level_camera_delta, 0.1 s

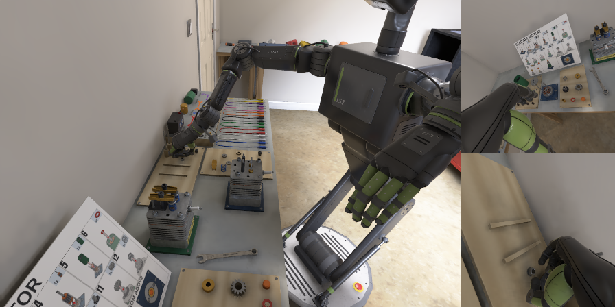R -191 639 908, -16 97 21, -91 -6 -41, 13, tips 18 27 107, 17 67 108, 6 44 74, -10 40 66, -21 39 60. L 259 313 329, 0 100 0, 90 0 43, 96, tips 15 12 123, 21 -106 124, 4 -106 125, -13 -107 122, -28 -104 102. Base. Camera 652, 1 56 83, 100 -2 0

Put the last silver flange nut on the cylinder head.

R499510500500501500501t500500500i500500500m500500500r500500500l500500500 L500500500500500500500 B500500500
